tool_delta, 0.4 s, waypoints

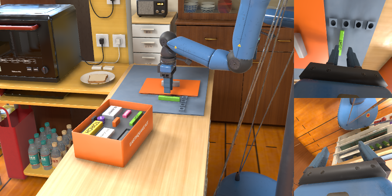R 500 586 1694, 0 100 0, -42 0 -91, 94. L 77 637 1480, 0 100 -1, -31 -1 -95, 28. Base. Camera 707, -1 42 91, 100 3 0

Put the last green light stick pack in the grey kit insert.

R500500500 L501492506501500495500 B500500500
